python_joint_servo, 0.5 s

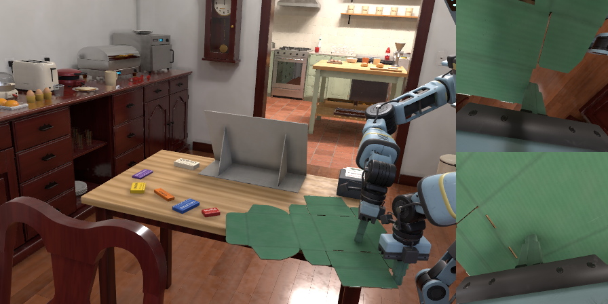R joints 86 -6 -101 69 61 -68 100, 454 111 16, 16 7 -98, -29 -95 -12, 0. L joints 100 50 -123 105 70 -54 -24, 400 287 0, -1 0 -100, -100 -4 1, 0. Torso joints 459. Base. Camera 846 1183 619, 1 -95 -32, -100 -3 5
right.servo_j([1.493, -0.107, -1.768, 1.196, 1.056, -1.194, 1.749])
right.gripper.move(0.000)
left.servo_j([1.744, 0.872, -2.148, 1.839, 1.221, -0.937, -0.413])
left.gripper.move(0.000)
torso.move(0.459)
base.move(0.000, 0.000, 0.000)

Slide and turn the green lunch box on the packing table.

right.servo_j([1.483, -0.077, -1.766, 1.236, 1.027, -1.156, 1.773])
left.servo_j([1.755, 0.845, -2.140, 1.745, 1.294, -0.924, -0.633])
